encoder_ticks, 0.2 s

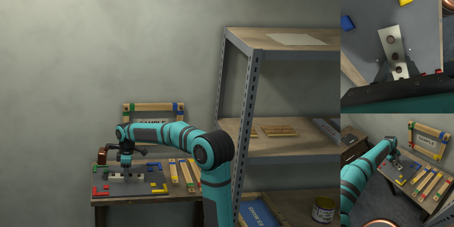R joints -47 8 103 0 68 -54, 508 481 841, 0 1 -100, -98 -19 0, 44. Base. Camera -1076 92 1882, 91 11 -40, 15 -99 5
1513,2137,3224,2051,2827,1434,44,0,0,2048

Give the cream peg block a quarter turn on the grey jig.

1516,2140,3233,2051,2817,1357,34,0,0,2048
